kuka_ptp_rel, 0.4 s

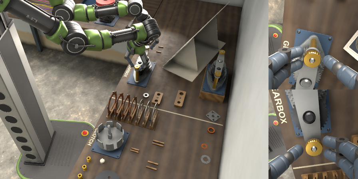R joints -30 33 52 29 -111 52, 518 90 944, 2 -1 -100, 96 -29 2, 31, tips 0 -24 145, 12 23 147, -12 24 147. L joints 5 5 94 9 -61 167, 561 252 943, -3 0 -100, 99 -11 -3, 30, tips 0 24 145, 12 -23 147, -12 -23 147. Torso joints 783. Base. Camera 609 -948 1863, -7 69 -72, 100 9 -1

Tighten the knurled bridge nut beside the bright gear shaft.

R: PTP_REL {A1 -0.01, A2 -0.18, A3 0.23, A4 -0.04, A5 0.21, A6 0.12}
R: GRIP(21.8)
R: SET_thumb({thumb_x 0.0, thumb_y 4.1, thumb_z 0.0})
R: SET_index({index_x 0.0, index_y -4.8, index_z 0.1})
R: SET_middle({middle_x 0.0, middle_y -5.2, middle_z 0.0})
L: GRIP(20.1)
L: SET_thumb({thumb_x 0.0, thumb_y -4.5, thumb_z -0.4})
L: SET_index({index_x 0.0, index_y 6.1, index_z 0.1})
L: SET_middle({middle_x 0.0, middle_y 5.4, middle_z 0.7})
